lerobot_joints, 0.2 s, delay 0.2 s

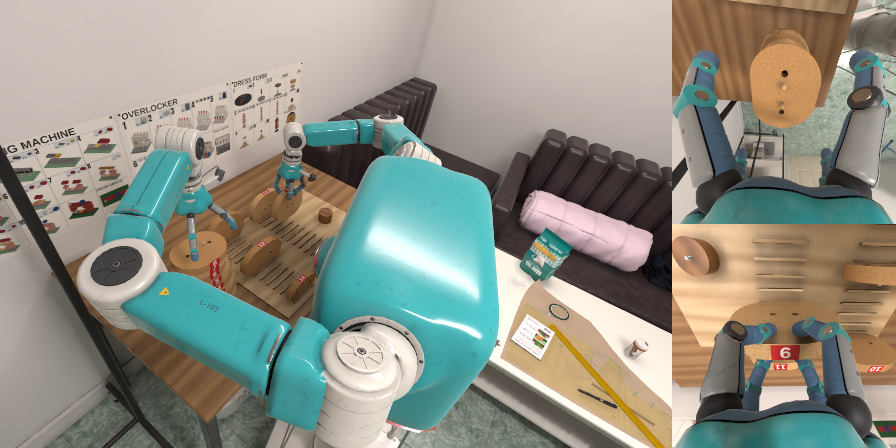R joints 28 76 -36 102 78 -81 -1, 406 -460 180, 3 2 -100, 88 47 3, 27, tips 0 -20 121, 21 0 122, 0 21 122, -20 0 122. L joints 90 17 -63 75 -93 99 -73, 456 -21 348, 0 -1 -100, -85 -53 1, 126, tips 0 82 117, 81 0 118, 0 -82 118, -81 0 118. Torso joints 528. Base. Camera 58 477 917, 13 -75 -65, -95 -28 13
{"right_j1.pos": 27.8, "right_j2.pos": 76.0, "right_j3.pos": -36.2, "right_j4.pos": 101.8, "right_j5.pos": 77.7, "right_j6.pos": -81.2, "right_j7.pos": -0.7, "right_grip.pos": 21, "right_thumb_x.pos": 0.0, "right_thumb_y.pos": -19.9, "right_thumb_z.pos": 121.4, "right_index_x.pos": 21.1, "right_index_y.pos": 0.0, "right_index_z.pos": 121.9, "right_middle_x.pos": 0.0, "right_middle_y.pos": 20.6, "right_middle_z.pos": 121.8, "right_ring_x.pos": -20.3, "right_ring_y.pos": 0.0, "right_ring_z.pos": 122.3, "left_j1.pos": 89.8, "left_j2.pos": 17.2, "left_j3.pos": -63.2, "left_j4.pos": 75.4, "left_j5.pos": -92.8, "left_j6.pos": 98.6, "left_j7.pos": -72.7, "left_grip.pos": 100, "left_thumb_x.pos": 0.0, "left_thumb_y.pos": 81.8, "left_thumb_z.pos": 117.4, "left_index_x.pos": 81.2, "left_index_y.pos": 0.0, "left_index_z.pos": 117.7, "left_middle_x.pos": 0.0, "left_middle_y.pos": -81.5, "left_middle_z.pos": 117.8, "left_ring_x.pos": -81.5, "left_ring_y.pos": 0.0, "left_ring_z.pos": 118.1, "t1.pos": 528.2, "forward.pos": 0.0, "left.pos": 0.0, "turn_left.pos": 0.0}

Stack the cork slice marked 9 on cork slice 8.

{"right_j1.pos": 27.9, "right_j2.pos": 84.2, "right_j3.pos": -27.4, "right_j4.pos": 113.5, "right_j5.pos": 85.9, "right_j6.pos": -79.2, "right_j7.pos": -5.9, "right_grip.pos": 10, "right_thumb_x.pos": 0.0, "right_thumb_y.pos": 11.0, "right_thumb_z.pos": 99.5, "right_index_x.pos": -20.8, "right_index_y.pos": 0.0, "right_index_z.pos": 84.7, "right_middle_x.pos": 0.0, "right_middle_y.pos": -20.1, "right_middle_z.pos": 85.5, "right_ring_x.pos": 22.7, "right_ring_y.pos": 0.0, "right_ring_z.pos": 82.7, "left_j1.pos": 91.2, "left_j2.pos": 15.6, "left_j3.pos": -59.4, "left_j4.pos": 68.9, "left_j5.pos": -87.0, "left_j6.pos": 100.3, "left_j7.pos": -61.4, "left_grip.pos": 100, "left_thumb_x.pos": 0.0, "left_thumb_y.pos": 81.7, "left_thumb_z.pos": 117.4, "left_index_x.pos": 81.5, "left_index_y.pos": 0.0, "left_index_z.pos": 117.5, "left_middle_x.pos": 0.0, "left_middle_y.pos": -81.7, "left_middle_z.pos": 117.6, "left_ring_x.pos": -81.3, "left_ring_y.pos": 0.0, "left_ring_z.pos": 117.8, "t1.pos": 528.1, "forward.pos": 0.0, "left.pos": 0.0, "turn_left.pos": 0.0}
